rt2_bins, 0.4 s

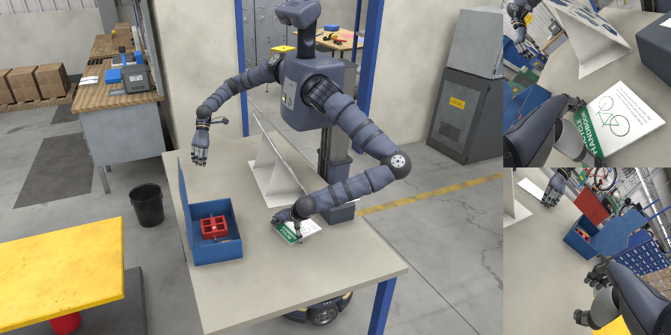R 493 -105 954, 18 5 -98, 21 97 9, 52, tips 15 13 124, 21 80 126, 4 80 125, -12 81 121, -28 83 109. L 249 343 832, 1 -1 -100, -25 97 -2, 96, tips 15 16 121, 21 -107 124, 4 -109 124, -13 -110 120, -28 -106 101. Base. Camera 634 1272 1720, -22 -83 -51, -96 28 -5

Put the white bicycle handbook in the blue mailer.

0 128 128 128 128 128 128 117 128 128 128 128 128 128 128 128 128 128 128 128 128 128 128 128 128 128 128 128 128 16 128 129 128 128 124 127 128 135 128 129 131 128 128 133 131 128 128 128
